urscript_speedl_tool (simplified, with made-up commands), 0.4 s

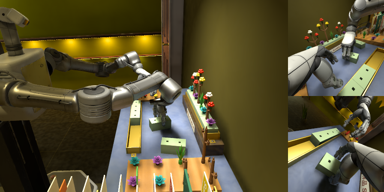R 55 552 898, 0 100 0, -26 0 97, 67, tips 12 9 134, 26 93 135, 7 92 135, -11 44 72. L -13 474 1059, -9 91 -41, -92 9 39, 62, tips 12 -12 134, 25 -89 136, 7 -90 135, -11 -44 71. Base. Camera 586, -2 42 91, 100 5 0

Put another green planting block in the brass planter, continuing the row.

right: speedl(in_tool([0.000, 0.000, 0.000, 0.00, 0.00, 0.00]), a=5)
right: rq_move(126)
right: set_thumb([0.003, 0.015, 0.000])
right: set_index([0.000, -0.018, 0.000])
right: set_middle([0.000, -0.018, 0.000])
right: set_ring([0.000, 0.000, 0.000])
left: speedl(in_tool([0.000, 0.000, 0.000, 0.00, 0.00, 0.00]), a=5)
left: rq_move(103)
left: set_thumb([0.000, 0.000, 0.000])
left: set_index([0.000, 0.000, 0.000])
left: set_middle([0.000, 0.000, 0.000])
left: set_ring([0.000, 0.000, 0.000])
set_base([0.000, 0.000, 0.000])
